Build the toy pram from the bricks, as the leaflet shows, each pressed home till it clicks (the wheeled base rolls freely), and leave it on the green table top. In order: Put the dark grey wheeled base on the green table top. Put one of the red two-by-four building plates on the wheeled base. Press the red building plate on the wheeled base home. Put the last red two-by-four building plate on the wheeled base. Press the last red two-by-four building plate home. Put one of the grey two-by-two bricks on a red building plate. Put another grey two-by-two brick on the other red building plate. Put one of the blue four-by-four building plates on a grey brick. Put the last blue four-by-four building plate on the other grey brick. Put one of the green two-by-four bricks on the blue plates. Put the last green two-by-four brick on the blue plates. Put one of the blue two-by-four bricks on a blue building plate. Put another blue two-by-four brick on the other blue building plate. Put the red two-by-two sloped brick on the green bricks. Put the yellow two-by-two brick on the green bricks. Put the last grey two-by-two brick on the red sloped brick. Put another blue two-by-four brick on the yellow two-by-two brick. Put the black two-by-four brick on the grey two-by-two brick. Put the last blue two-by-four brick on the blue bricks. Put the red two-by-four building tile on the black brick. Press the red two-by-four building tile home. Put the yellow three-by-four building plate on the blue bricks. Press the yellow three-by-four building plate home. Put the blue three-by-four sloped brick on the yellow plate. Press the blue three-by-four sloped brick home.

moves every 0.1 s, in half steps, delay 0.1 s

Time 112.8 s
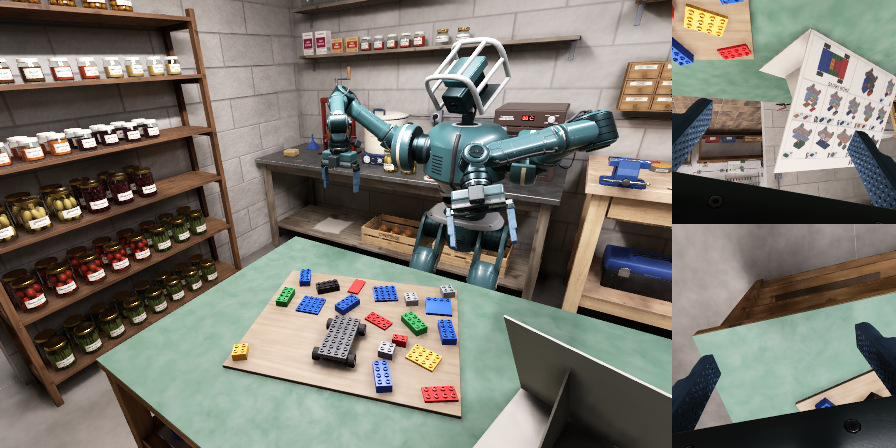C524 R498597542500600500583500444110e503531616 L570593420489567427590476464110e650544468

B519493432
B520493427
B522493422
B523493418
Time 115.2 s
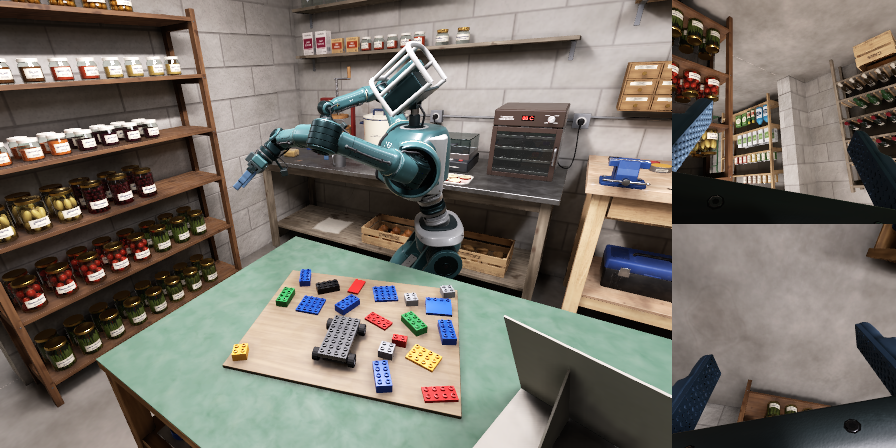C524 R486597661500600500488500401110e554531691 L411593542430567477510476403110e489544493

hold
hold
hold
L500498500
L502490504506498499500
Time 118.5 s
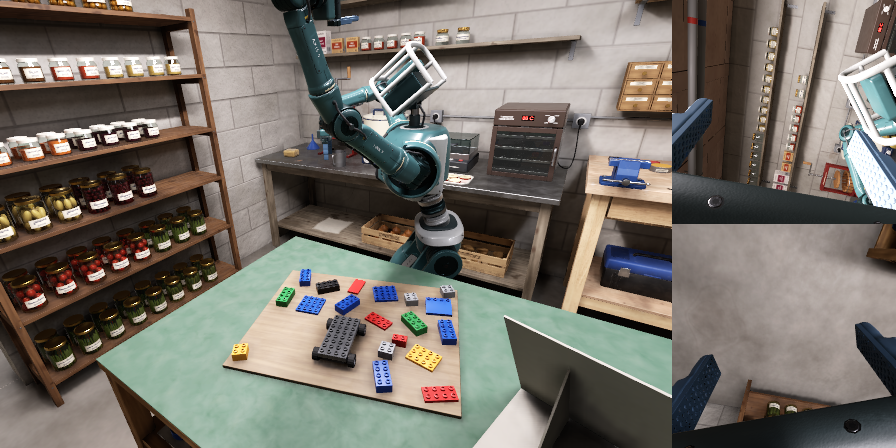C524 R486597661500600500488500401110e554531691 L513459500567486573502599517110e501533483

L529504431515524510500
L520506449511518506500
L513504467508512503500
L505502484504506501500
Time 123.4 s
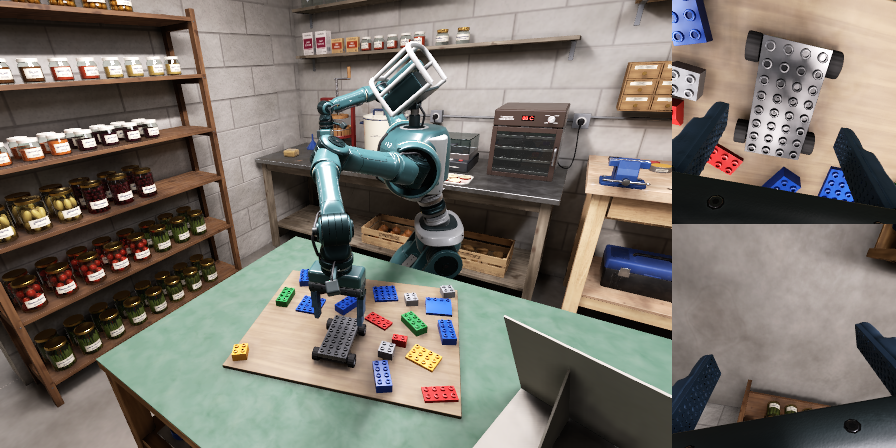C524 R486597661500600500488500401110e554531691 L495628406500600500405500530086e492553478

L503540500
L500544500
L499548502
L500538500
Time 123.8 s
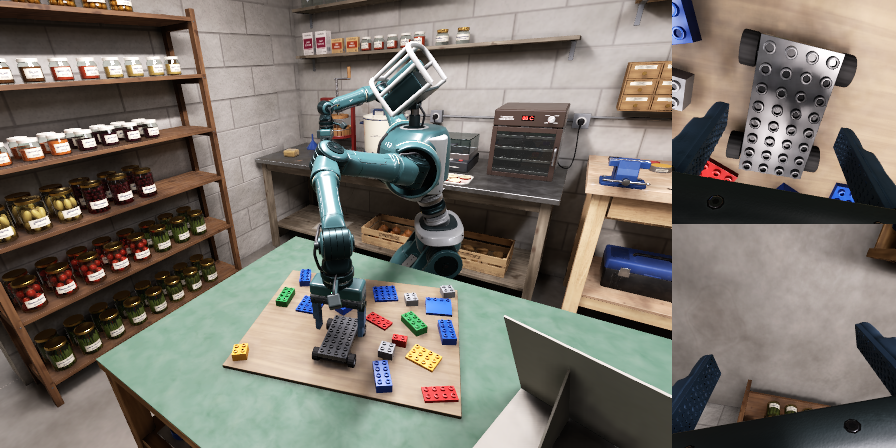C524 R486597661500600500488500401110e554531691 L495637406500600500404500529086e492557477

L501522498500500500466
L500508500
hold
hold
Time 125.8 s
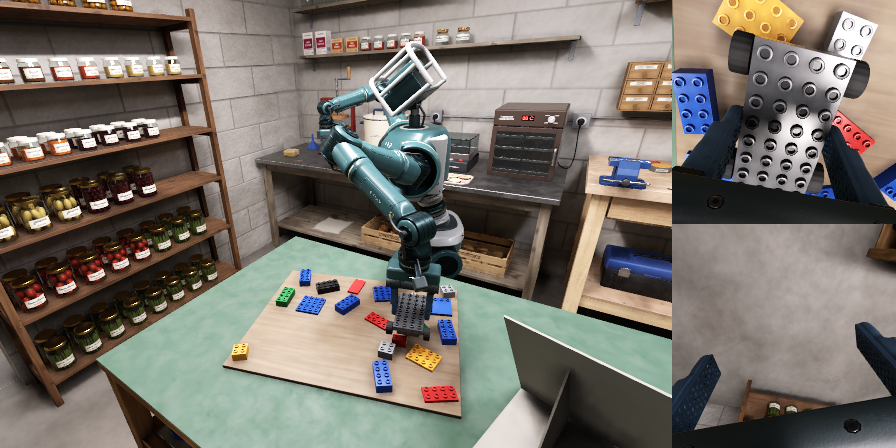C524 R486597661500600500488500401110e554531691 L540632415500600500404500529063e501546471

L631500524500500500500
L631500524
L631500524
L624500524498498499500
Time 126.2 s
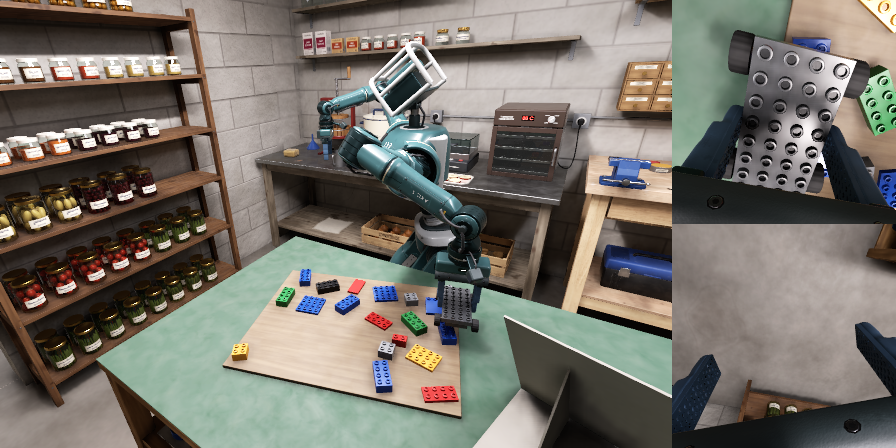C524 R486597661500600500488500401110e554531691 L568632420500600500404500529063e513546460

L614502521
L587508515
L558518510
L529538505
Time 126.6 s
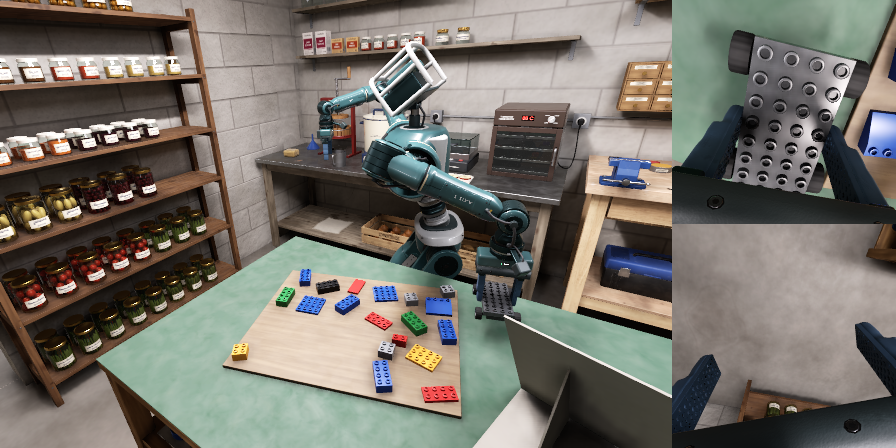C524 R486597661500600500488500401110e554531691 L591633424500600500404500528063e526552450

L510552500500500500500
L500548500
L500534500
L500516500
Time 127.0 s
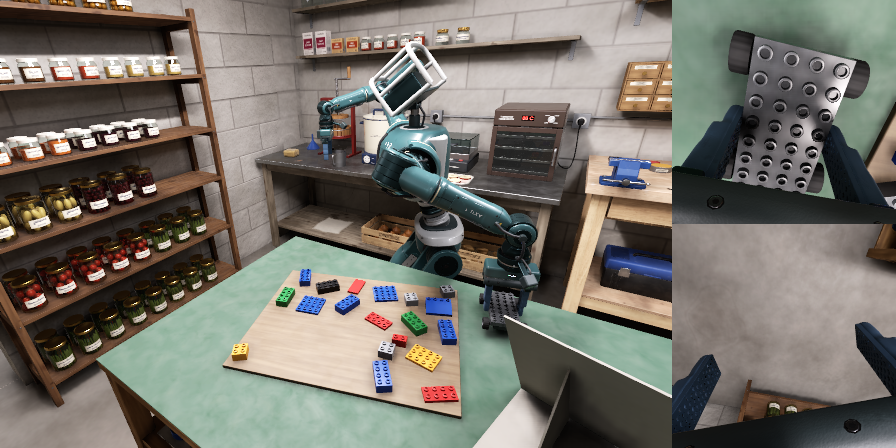C524 R486597661500600500488500401110e554531691 L595642425500600500404500528063e530557447

hold
hold
hold
L499502502
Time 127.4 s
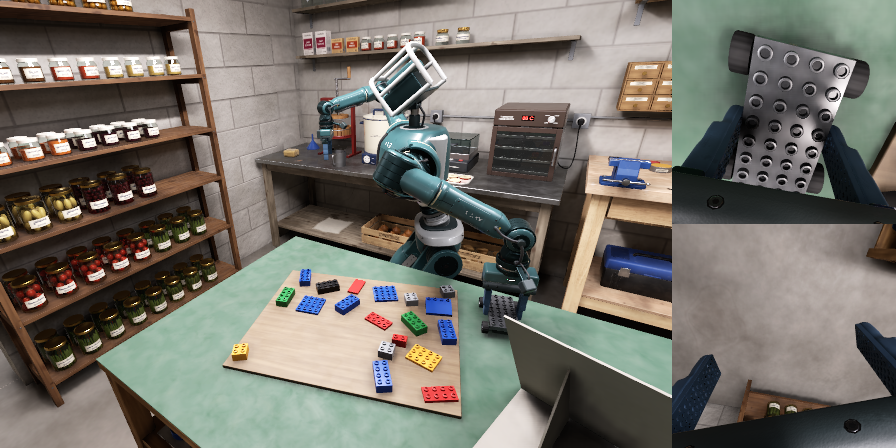C524 R486597661500600500488500401110e554531691 L595644425501600500404501528063e530557447

hold
hold
L498502499
hold
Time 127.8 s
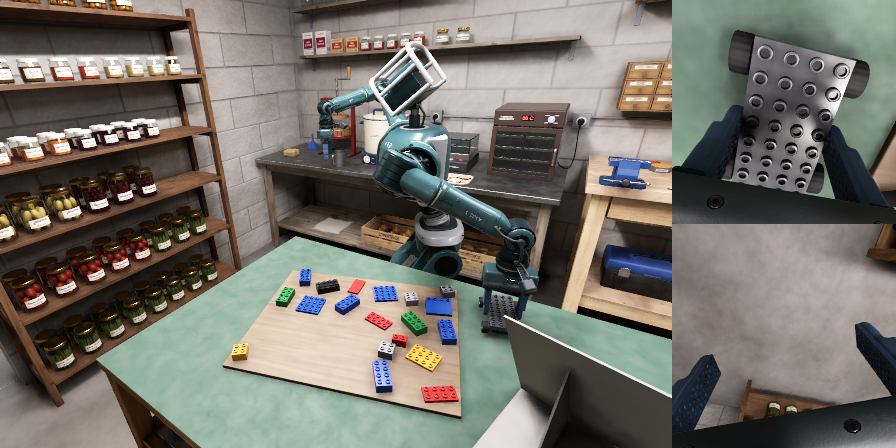C524 R486597661500600500488500401110e554531691 L595644425501600500404501528063e530557447

L498504499
L500506500499500502510
hold
hold
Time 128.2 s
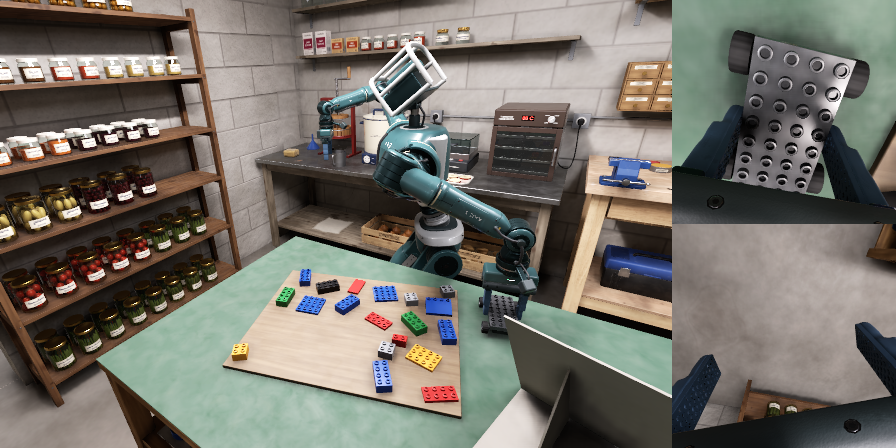C524 R486597661500600500488500401110e554531691 L595644425501600500404501528063e530557447

L500500500500500500500
L500496500
L500480500
L498464499
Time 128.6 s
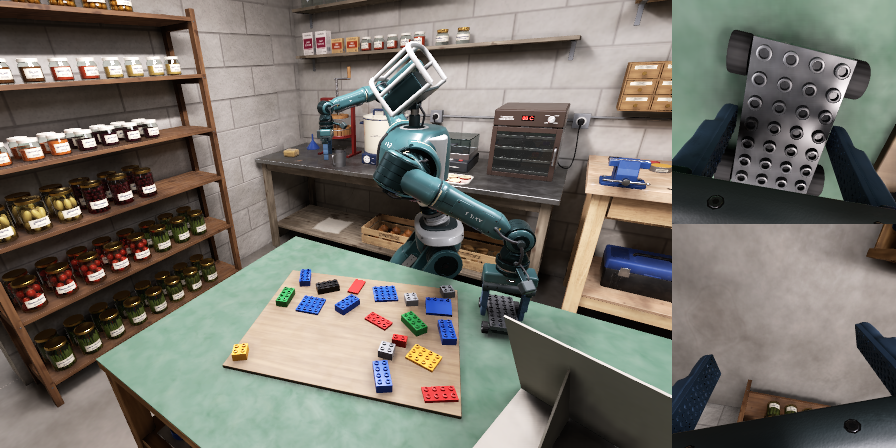C524 R486597661500600500488500401110e554531691 L595644425500600500404500528073e531557447

L484456500500502500500
L463462502500506500500
L428476502500512500500
L398490501500518500500
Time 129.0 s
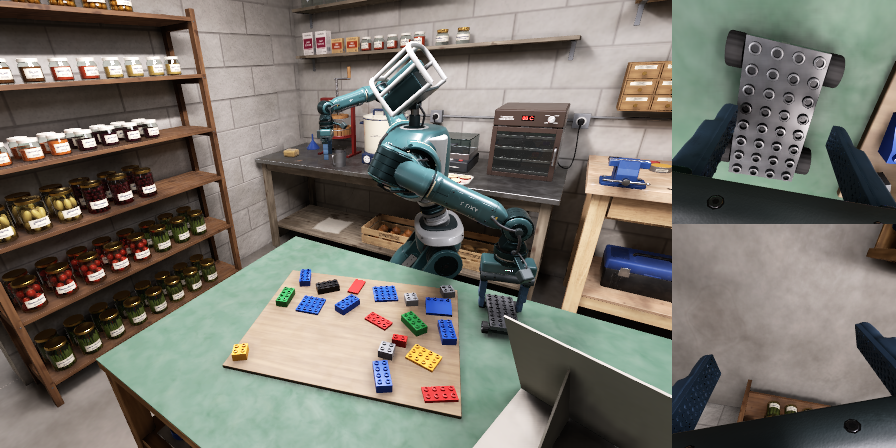C524 R486597661500600500488500401110e554531691 L591637425500600500405500530073e526553450

L376498502500522500500
L366500502500524500500
L361502502502524501500
L359504504502524501500
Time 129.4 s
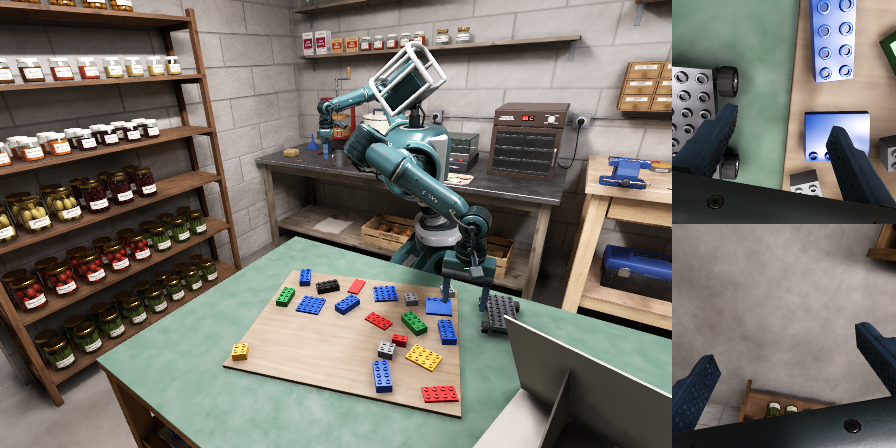C524 R486597661500600500488500401110e554531691 L567636425500600499410501544073e513544462

L358506503500524500500
L361506502500524500500
L371506503500522500500
L386506502500520503500
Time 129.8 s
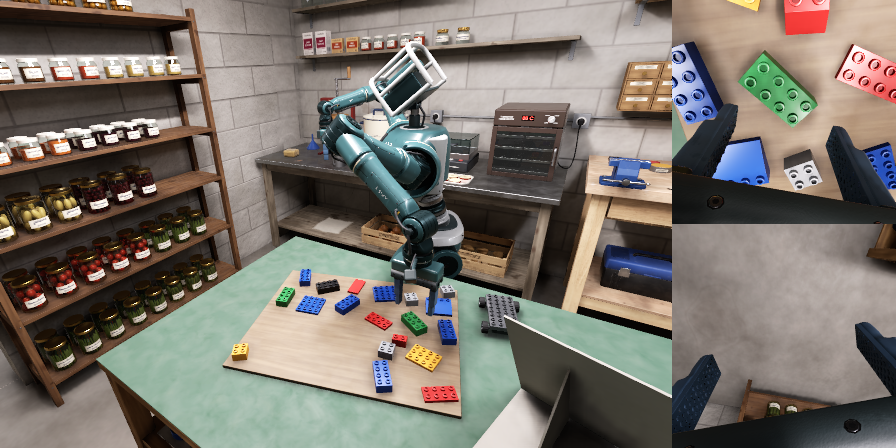C524 R486597661500600500488500401110e554531691 L538637426501600500419501559073e501541476

L418506501500516503500
L449504500
L477500500500504500500
hold
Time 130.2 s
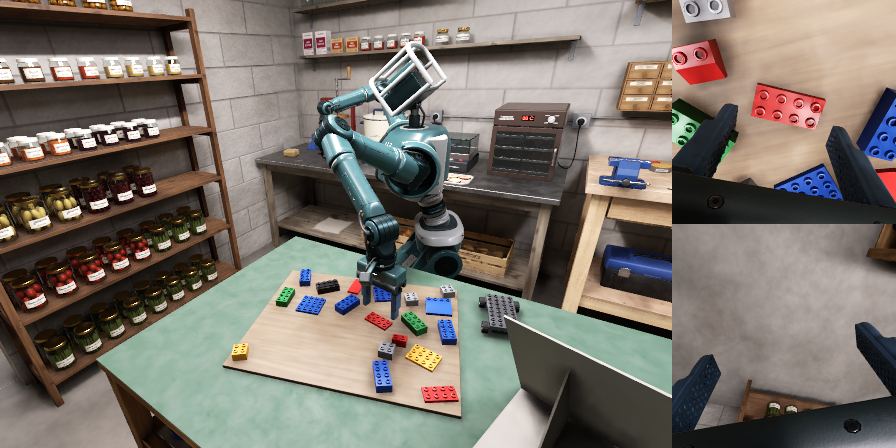C524 R486597661500600500488500401110e554531691 L520638426500600500426500567073e495542484

L500500500
hold
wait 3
L501500498
hold
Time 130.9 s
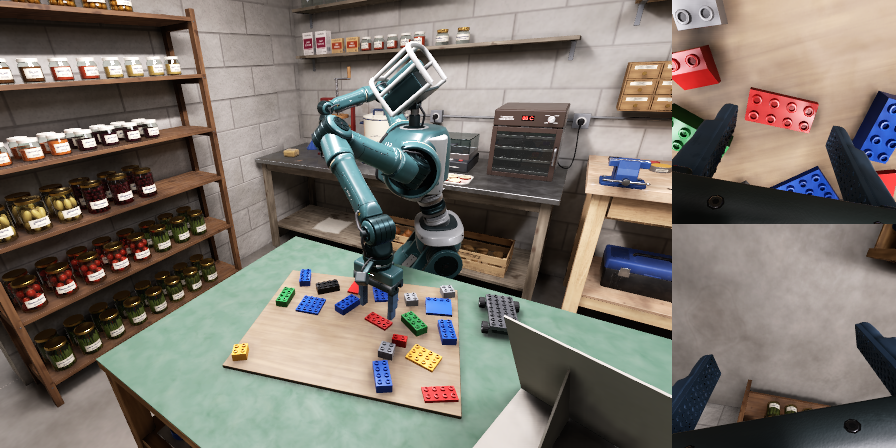C524 R486597661500600500488500401110e554531691 L519638426500600500426500568073e495542484

hold
hold
L502508501
L504518501500502500500
L504530501
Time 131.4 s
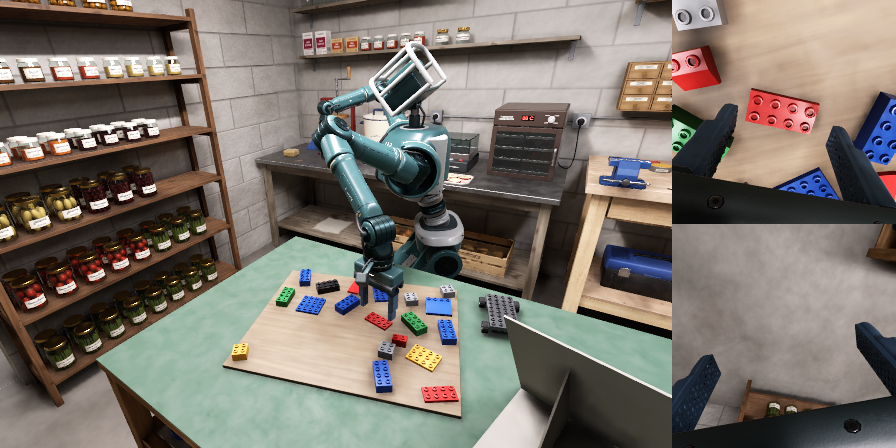C524 R486597661500600500488500401110e554531691 L519639426500600500427500568073e495542484

L500536500
L500532500
L500520500500500500479
L500510500
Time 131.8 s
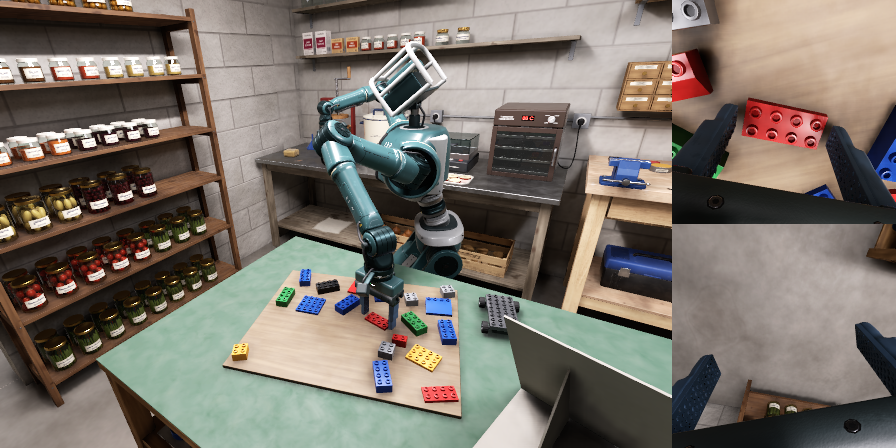C524 R486597661500600500488500401110e554531691 L519646426500600500427500568073e495545481

hold
hold
L500498500500500500490
L500484500500500500490
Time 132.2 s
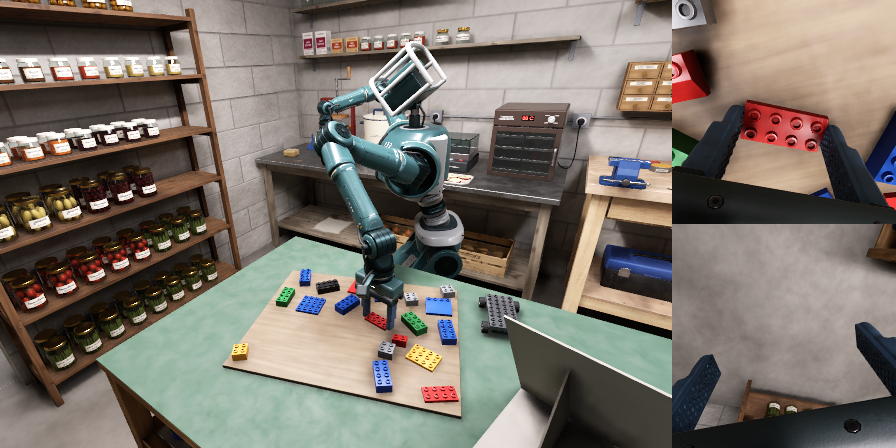C524 R486597661500600500488500401110e554531691 L519646426500600500427500569063e495545480

L503468500
L512456501500498500500
L526456503500496500500
L553470506500492500500
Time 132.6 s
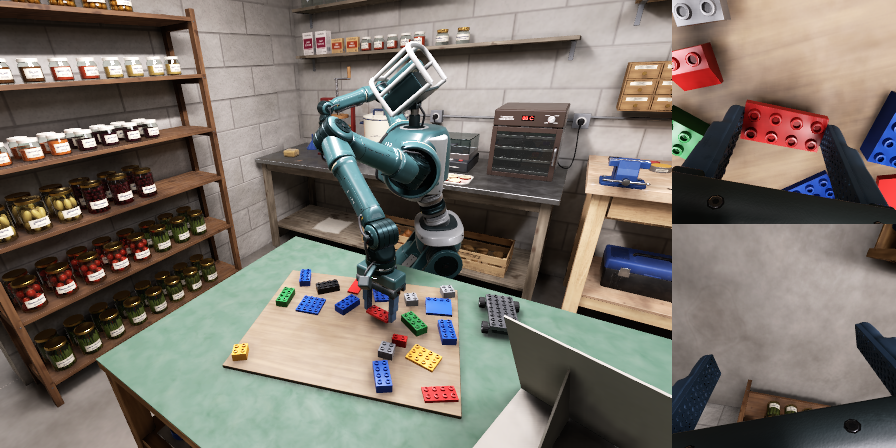C524 R486597661500600500488500401110e554531691 L521640426500600500426500568063e495543482

L582486509500486500500
L607496510500482500500
L623498512500480500500
L628498515500478500500
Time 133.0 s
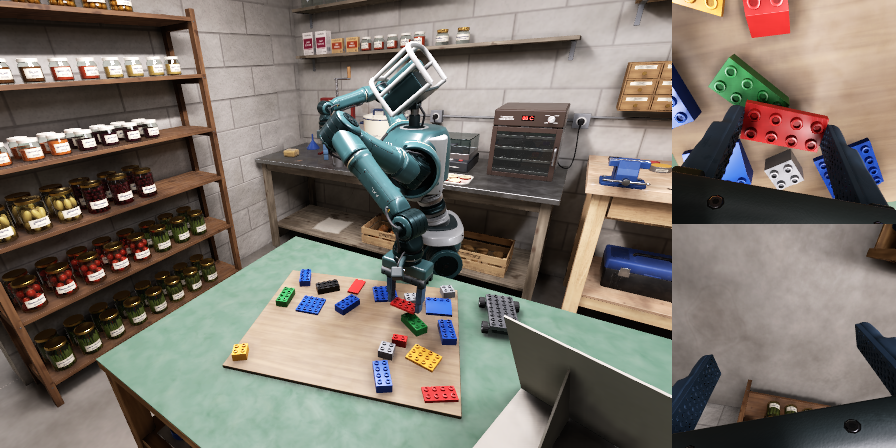C524 R486597661500600500488500401110e554531691 L539636428500600500420500560063e500539478

L630498516500476500500
L631500514501476498500
L630500513501478498500
L630500513500478500500
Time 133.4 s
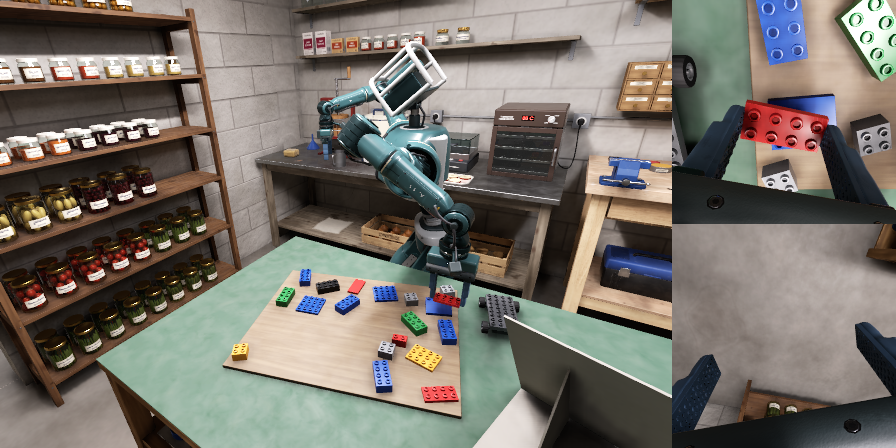C524 R486597661500600500488500401110e554531691 L566636431500600500411499546063e511540466

L627500513500478500500
L615502512500480497500
L595504511500484497500
L565508508500490500500
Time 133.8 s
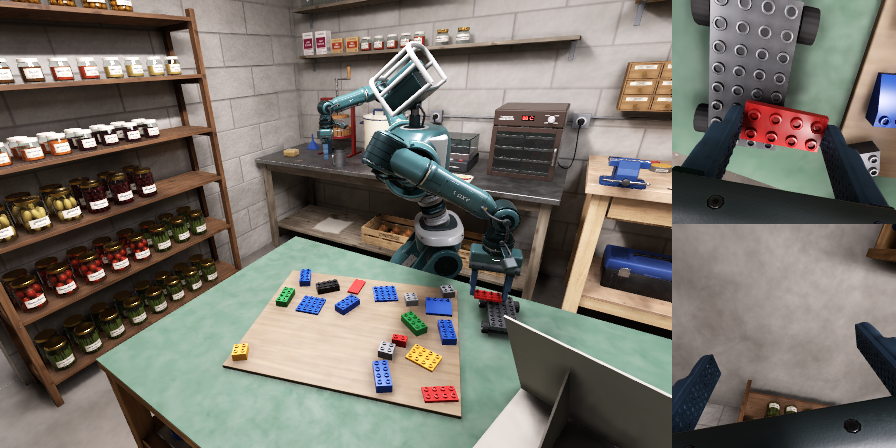C524 R486597661500600500488500401110e554531691 L591636434500600500405500532063e525547453

L538512504500494500500
L516510500
L504504501
hold
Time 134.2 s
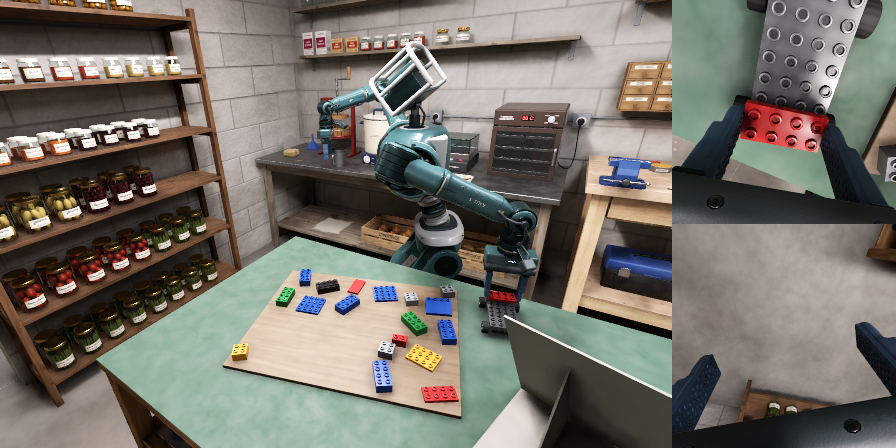C524 R486597661500600500488500401110e554531691 L599638435500600500404500528063e531553448

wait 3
L497500495
L495502491500500497500
L496502489
L498502493
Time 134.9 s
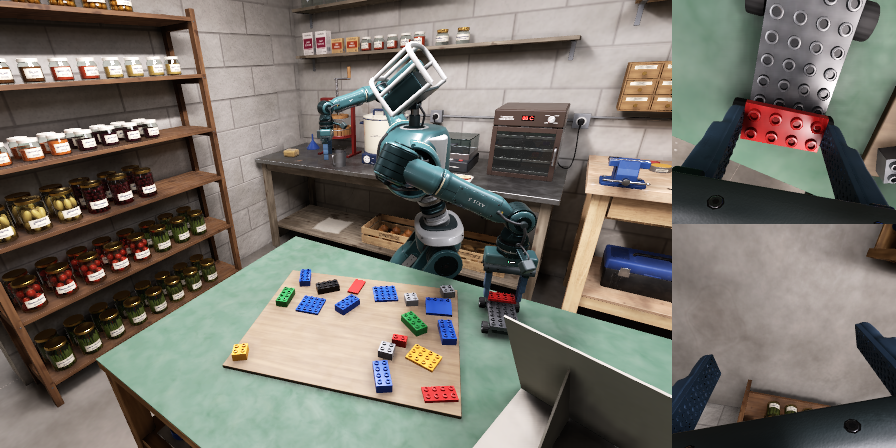C524 R486597661500600500488500401110e554531691 L598638434501600500404500528063e531553448

L498504496
L498506499
L497508500
L497508500
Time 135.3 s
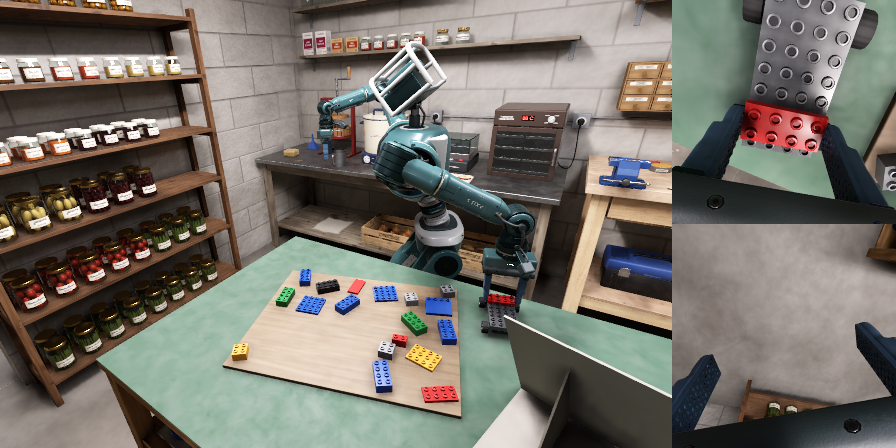C524 R486597661500600500488500401110e554531691 L598639433501600500404501528063e530553448

L497504500
hold
hold
hold
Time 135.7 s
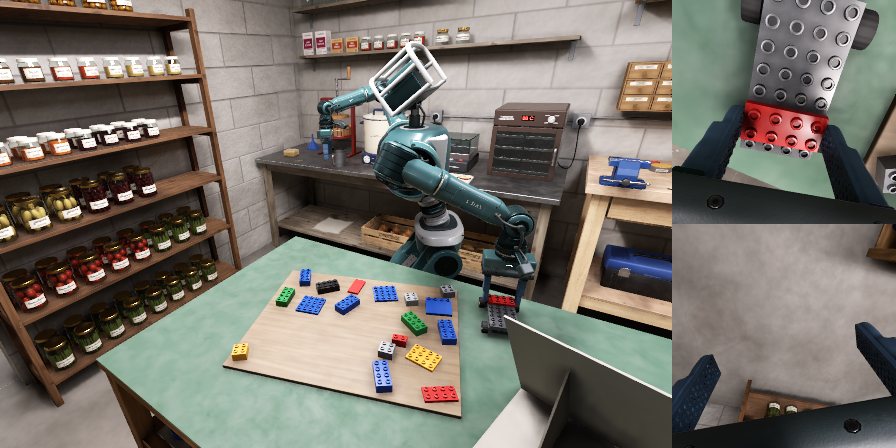C524 R486597661500600500488500401110e554531691 L597639433501600500404501528063e530553448

L500502500
L500500500500500500510
hold
hold
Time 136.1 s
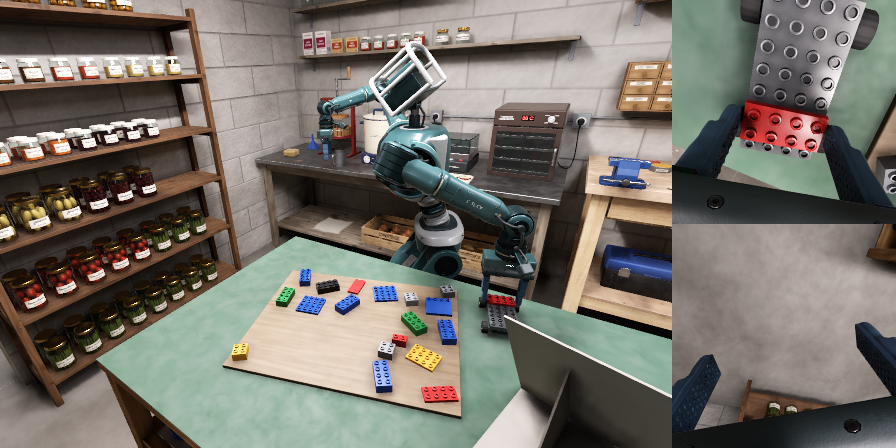C524 R486597661500600500488500401110e554531691 L597639433501600500404501528072e530553448

hold
L500498500
L500488500
L500478500500500503500
L500482500
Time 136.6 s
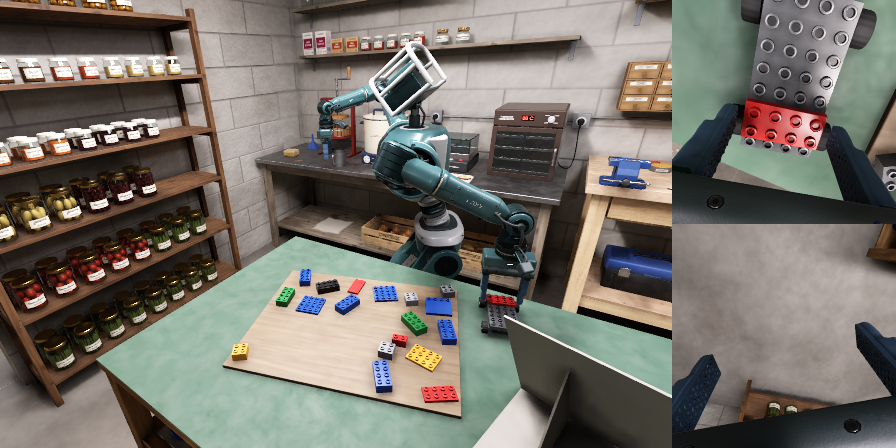C524 R486597661500600500488500401110e554531691 L597638433501600500404501528073e530552449

hold
L500500500
L500500500500500500467
hold
hold
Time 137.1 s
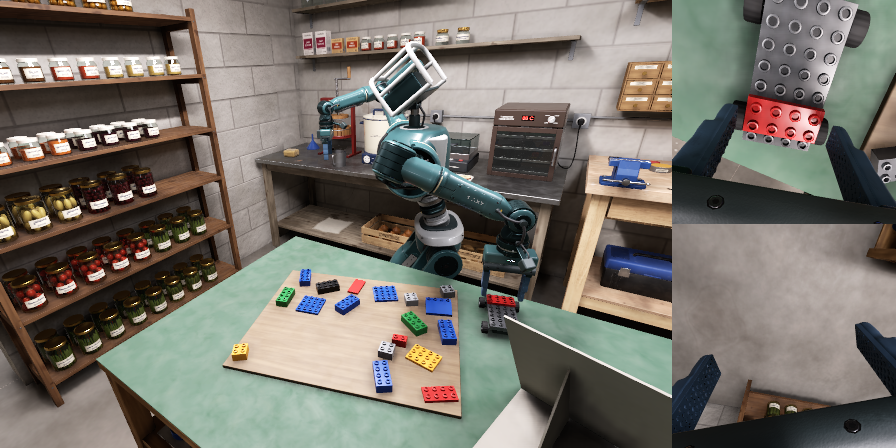C524 R486597661500600500488500401110e554531691 L597636433500600500404500528071e530552449

hold
hold
hold
hold
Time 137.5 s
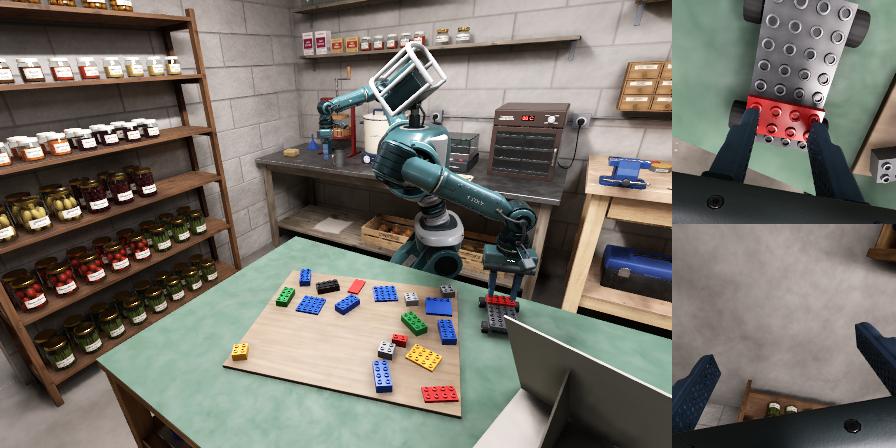C524 R486597661500600500488500401110e554531691 L597636433500600500404500528040e530552449

L500506500
L500514500
L500520500
L499522502
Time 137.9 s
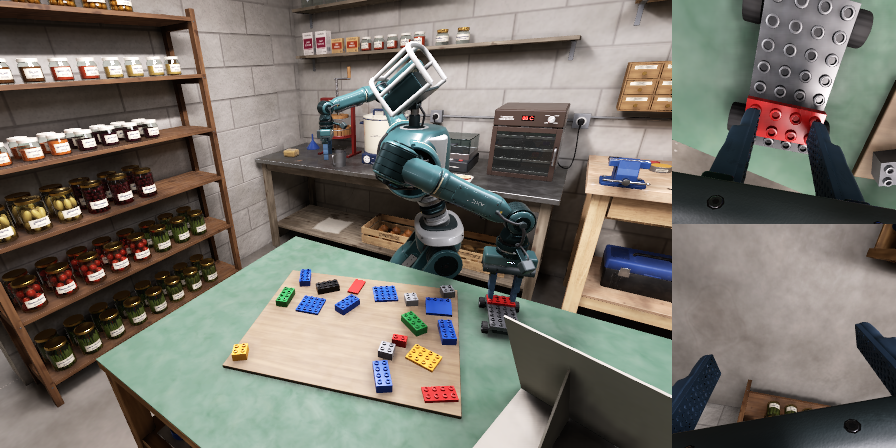C524 R486597661500600500488500401110e554531691 L597638433500600500404500528039e530552449

L499530502502500501500
L498536503503500502500
L498534503
hold
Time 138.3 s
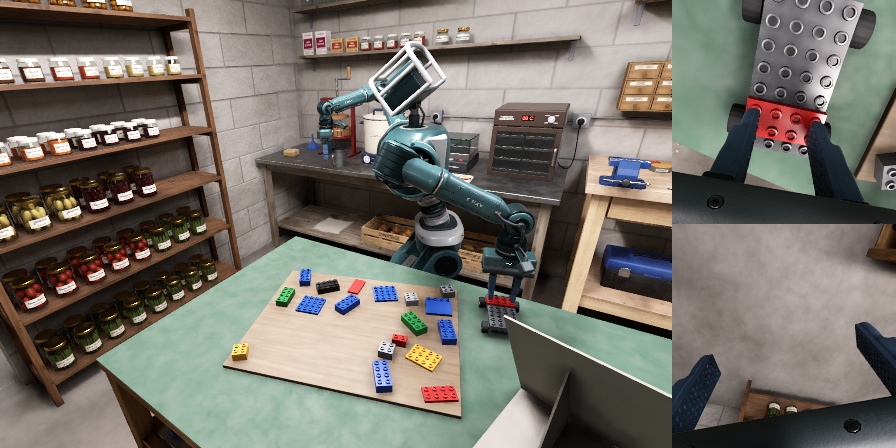C524 R486598662500600499488499401110e554531691 L597638433501600500404501528039e531553448

L497534500
hold
hold
hold
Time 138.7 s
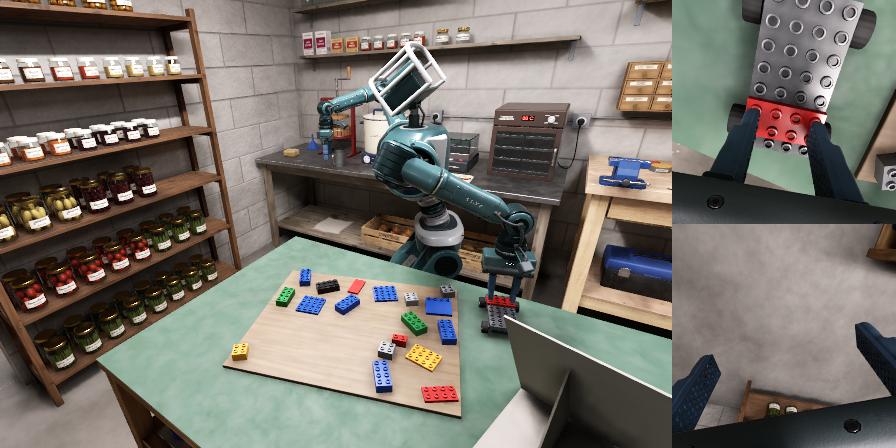C524 R486598662500600499488499401110e554531691 L597638433501600499404502528039e531553448

L499518502
L500502500500500503500
L498492499
L500482497
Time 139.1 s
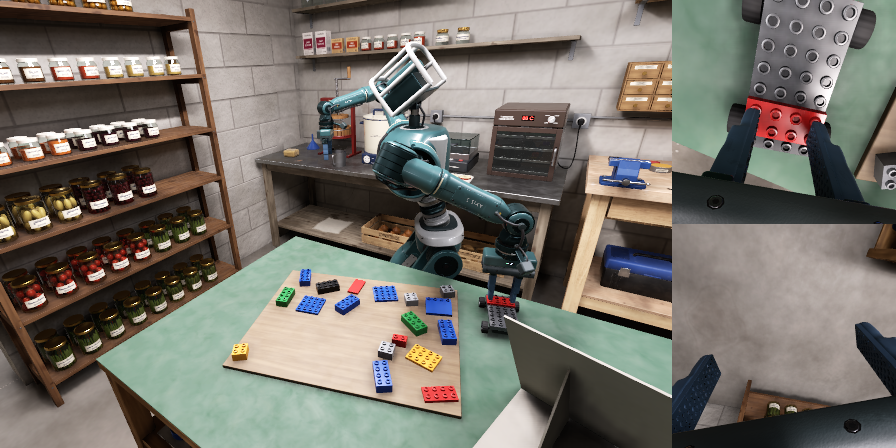C524 R486597661500600500488500401110e554531691 L597638433501600499404501528040e530552449

L492476491
L482478478500496500533
L461488456497494500500
L441496436497492500500
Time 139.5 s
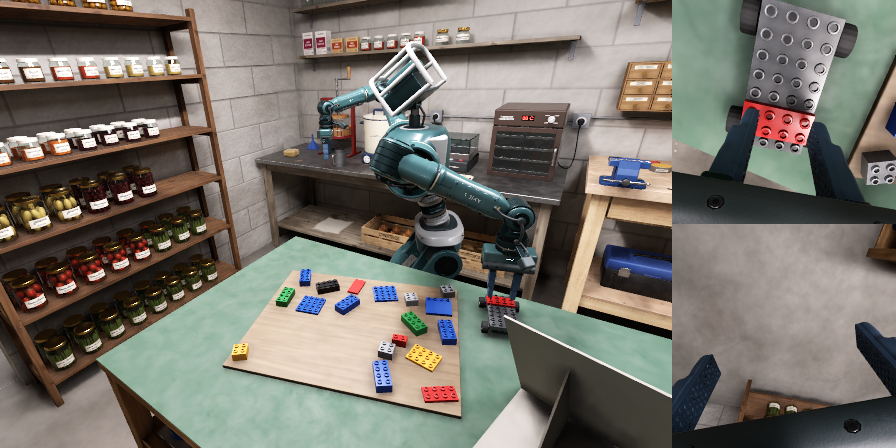C524 R486597661500600500488500401110e554531691 L595634430501600499404501527045e529551450

L425498418494488501500
L417500409494486501500
L412500405494486501500
L411502402494488501500
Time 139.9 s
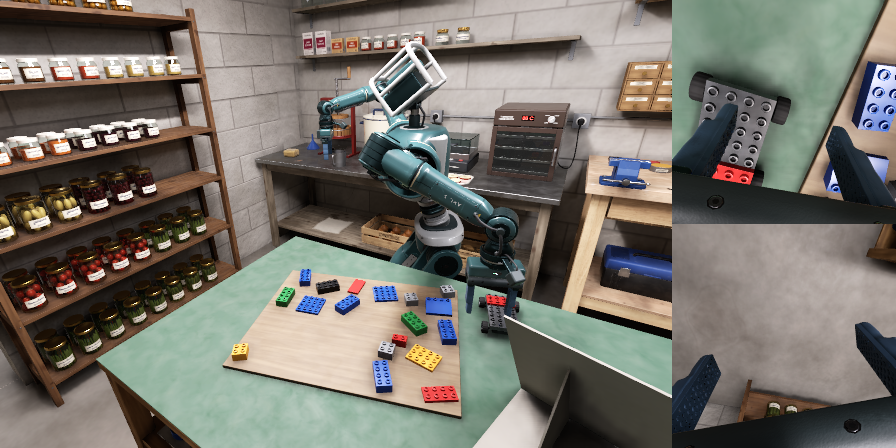C524 R486597661500600500488500401110e554531691 L579634413500600496402501519073e523548453

L411506402493486499500
L411510402492486501500
L411512402493486502500
L416512403493486502500
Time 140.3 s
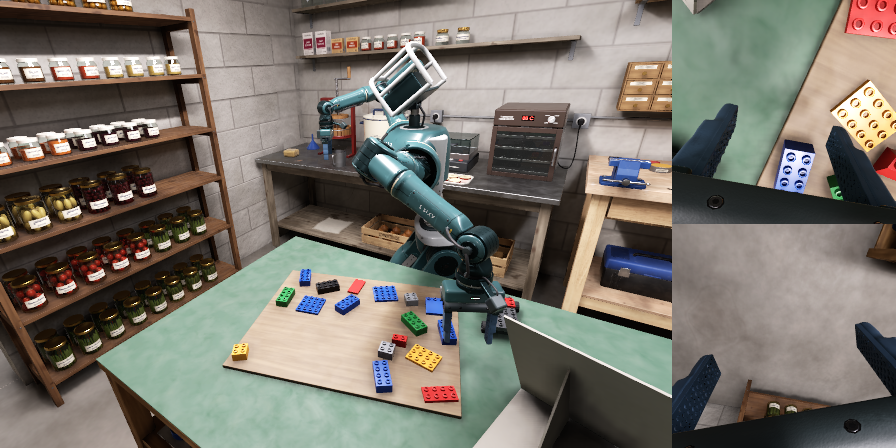C524 R486597661500600500488500401110e554531691 L560635392500600491400501509073e519551454

L422512411494488501500
L433510424494490501500
L452506447494492501500
L472504468496494502500
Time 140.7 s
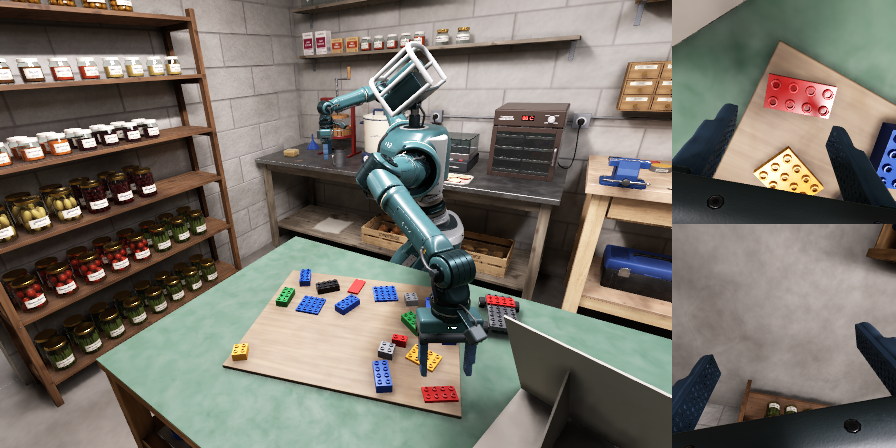C524 R486597661500600500488500401110e554531691 L545637375501599487400501501073e521559450

L488502483
hold
hold
hold
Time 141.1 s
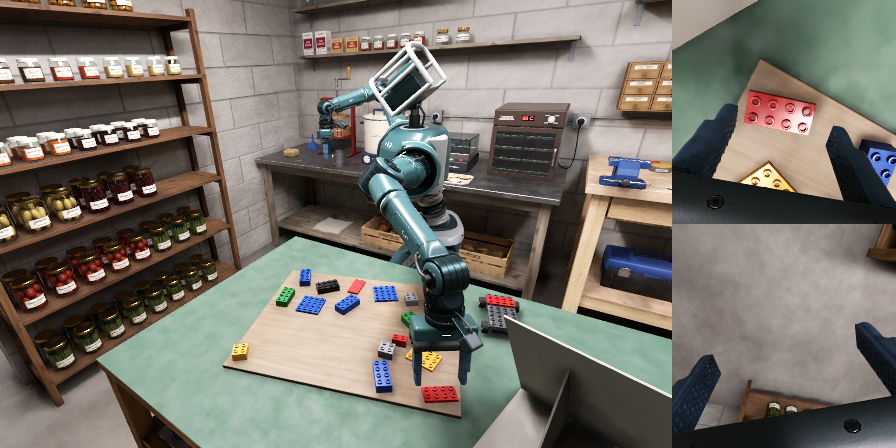C524 R486597661500600500488500401110e554531691 L542638372500599486400500499073e522562449

L501500498493500499500
L502500494484500500500
L502498494480500500500
L504498495482500501500
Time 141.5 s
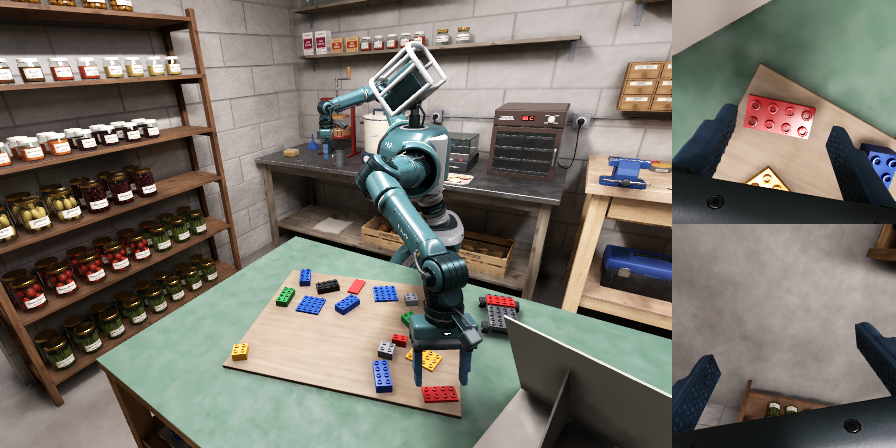C524 R486597661500600500488500401110e554531691 L542638371500598479400500499073e521561450

L502500497488500499500
hold
hold
hold
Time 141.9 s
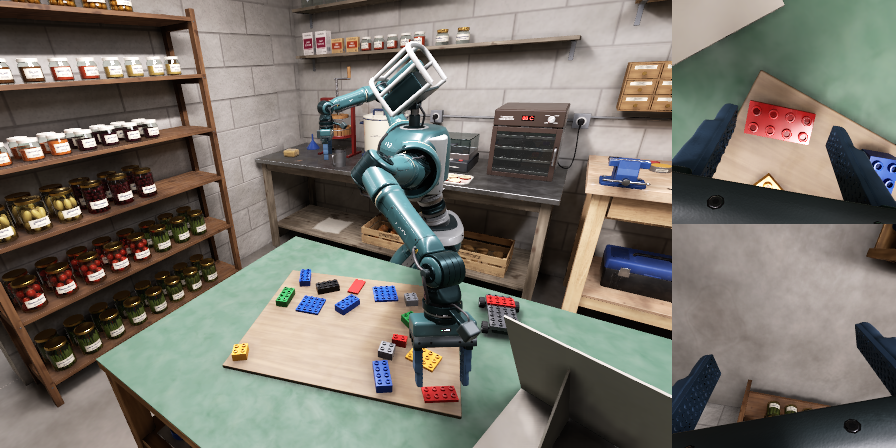C524 R486597661500600500488500401110e554531691 L543637371501596472400501499073e519558452

L501508498
L501518498
L501532498
L500538500499500502500
L500532500
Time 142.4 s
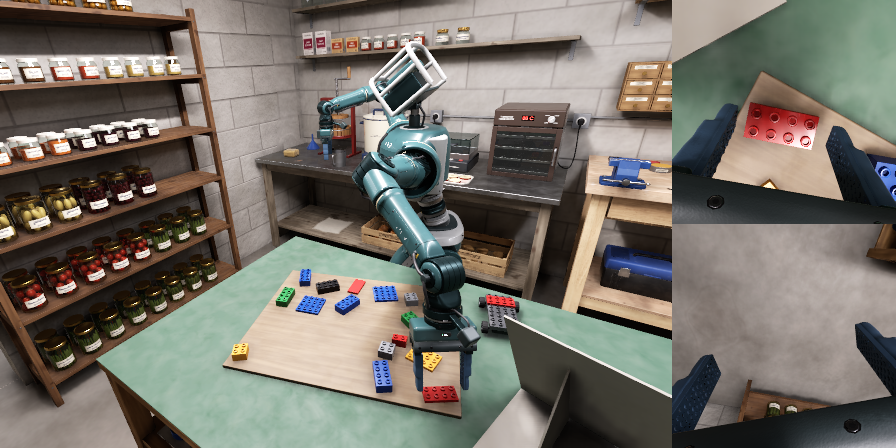C524 R486597661500600500488500401110e554531691 L543641370501596472400501499073e519560451

L500520500500500500479
L500510500500500500500
hold
hold
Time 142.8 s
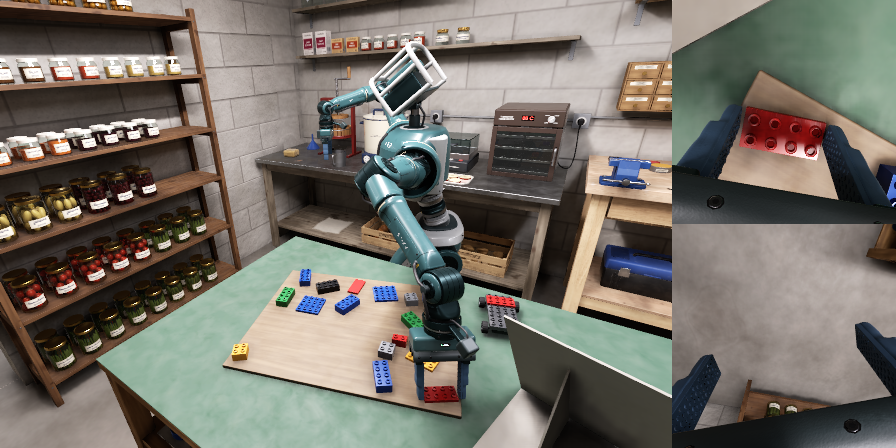C524 R486597661500600500488500401110e554531691 L543646370501596472400500499063e520561450

L500498500500500500490
L500486500500500500490
L500470500
L505456507
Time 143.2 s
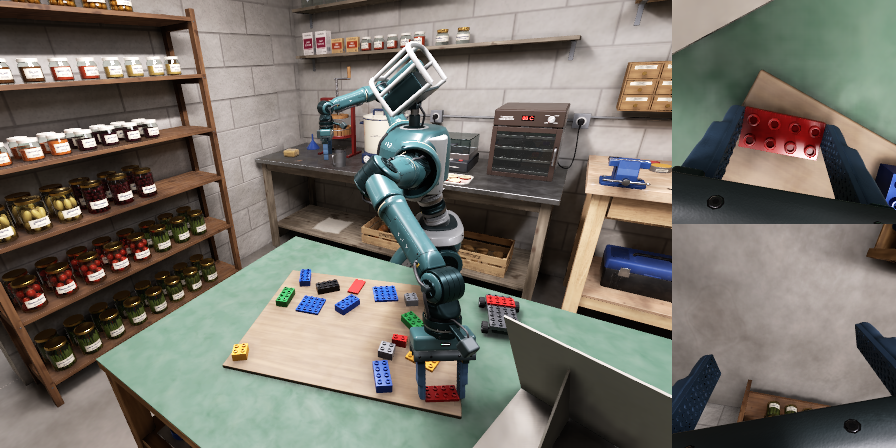C524 R486597661500600500488500401110e554531691 L543645370501596472400500499063e520561450

L515452517500502500500
L534466534500506500500
L553484552500510500500
L572492567500512500500
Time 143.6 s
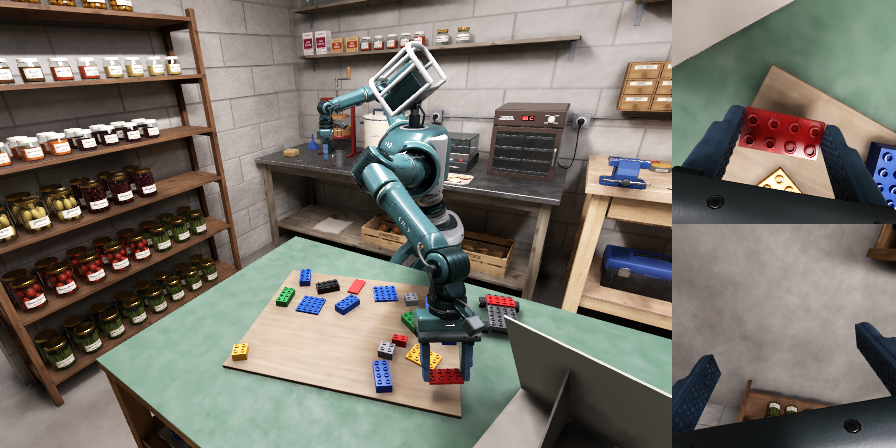C524 R486597661500600500488500401110e554531691 L546636374500596472400500501063e518555453

L583492578501514498500e510464510
L590492586501516498500e516468505
L592492587500516500500e519474502
L592496587500516500500
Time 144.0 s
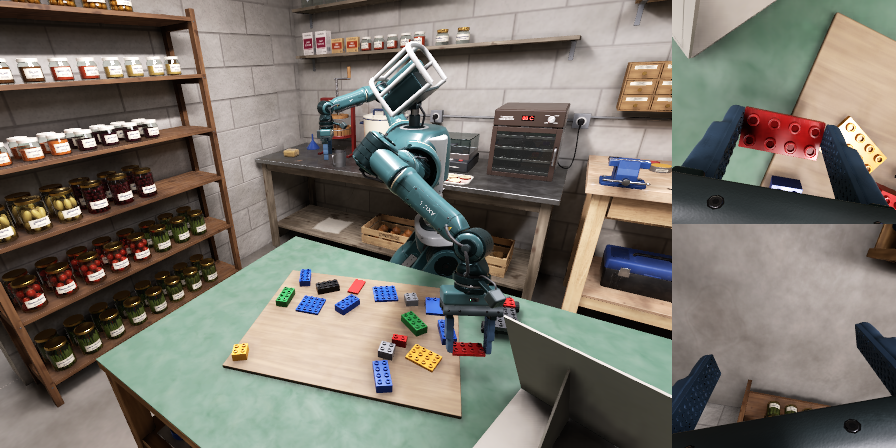C524 R486597661500600500488500401110e554531691 L563634390498596472401501511063e520547455

L591498585500516497500
L587500584500516497500
L583502578501514498500
L567506563500512500500
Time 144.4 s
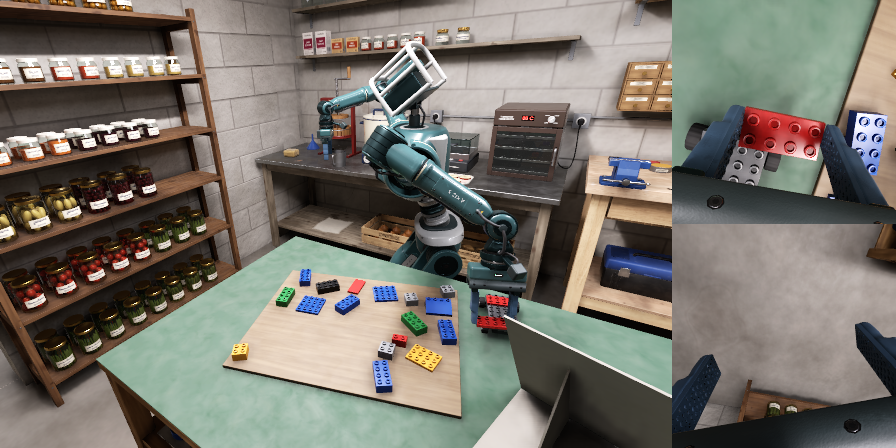C524 R486597661500600500488500401110e554531691 L582633408496596472402502521063e526545454

L548510546500510500500
L526516525
L511520511
L503514502
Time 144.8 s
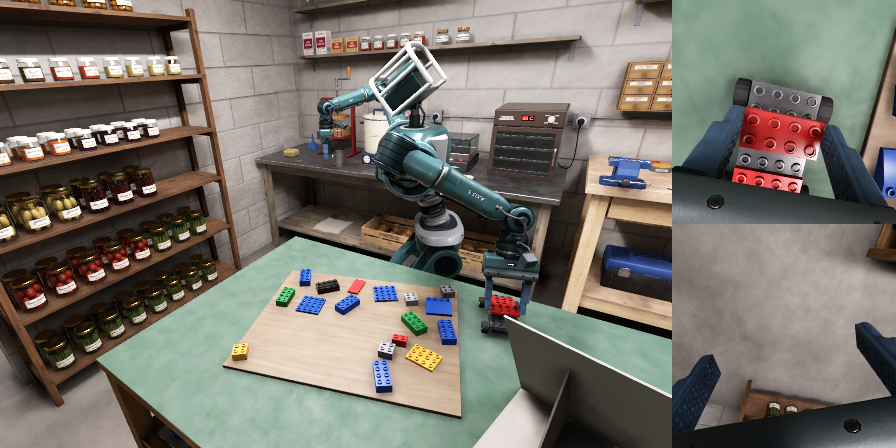C524 R486597661500600500488500401110e554531691 L593635418494596473404502528063e532548450

hold
L500500500
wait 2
L499500494
L497502490503502500500
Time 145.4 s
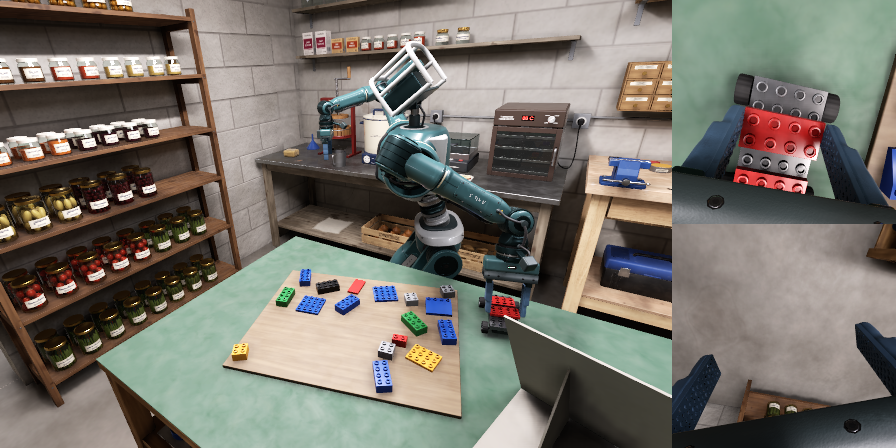C524 R486597661500600500488500401110e554531691 L593637419494596473404502528063e532549449

L497504490
L498504493
L500504497
L500506497
